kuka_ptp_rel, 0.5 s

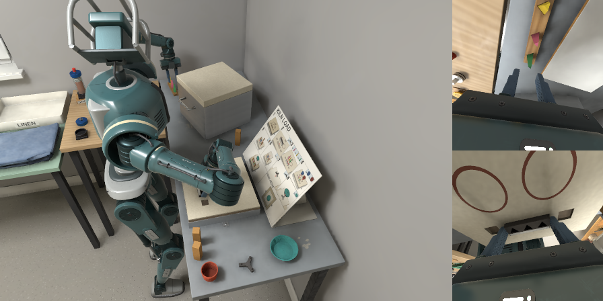R joints 85 41 -113 121 -82 74 -104, 256 -142 74, -41 -1 -91, 1 -100 0, 87. L joints 54 104 -87 72 122 -68 -122, 214 667 100, 3 -21 -98, 99 17 0, 34. Torso joints 477. Base. Camera 176 -957 1038, 16 71 -69, 98 -21 0

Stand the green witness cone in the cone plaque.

R: PTP_REL {A1 -0.03, A2 -0.07, A3 -0.02, A4 -0.06, A5 -0.03, A6 0.03, A7 0.03}
R: GRIP(100.5)
